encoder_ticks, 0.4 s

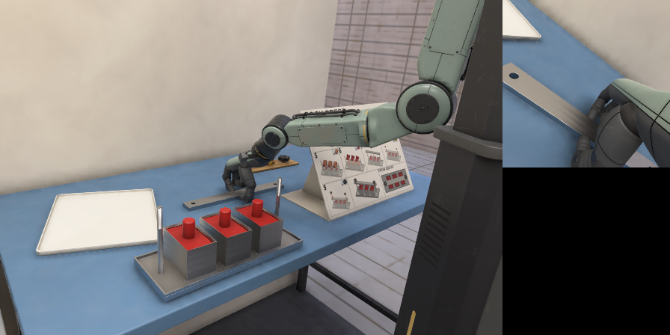R joints -45 -2 79 -19 -41 30, 439 318 -2, 2 2 -100, 91 41 3, 17, tips 22 31 128, 23 81 130, 8 53 81, -13 49 72. Torso joints 830. Base. Camera -546 529 448, 91 -23 -33, -22 -97 6
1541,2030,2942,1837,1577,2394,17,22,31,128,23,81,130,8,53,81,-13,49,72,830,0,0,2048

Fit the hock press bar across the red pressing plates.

1541,2025,2955,1840,1568,2390,2,23,48,123,26,63,123,8,53,77,-13,50,68,830,0,0,2048
